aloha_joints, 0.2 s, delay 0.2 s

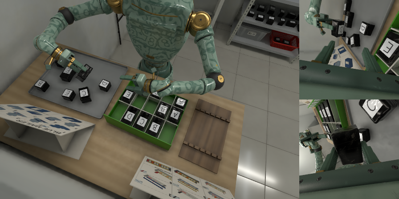R joints 72 61 -51 92 -84 94 -3, 527 -248 158, 0 80 -60, -3 -60 -80, 56. L joints 74 38 -61 102 -80 56 -153, 516 1 177, -1 -94 -35, 1 35 -94, 68. Torso joints 228. Base. Camera 937 265 880, -47 -15 -87, -37 93 4
[1.294, 0.665, -1.068, 1.786, -1.398, 0.981, -2.669, 0.62, 1.259, 1.070, -0.891, 1.602, -1.468, 1.636, -0.047, 0.51, 0.228, 0.000, 0.000, 0.000]

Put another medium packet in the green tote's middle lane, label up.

[1.065, 0.611, -0.860, 1.749, -1.151, 0.930, -2.937, 0.62, 1.037, 0.909, -0.734, 1.712, -1.191, 1.298, 0.053, 0.48, 0.228, 0.000, 0.000, 0.000]
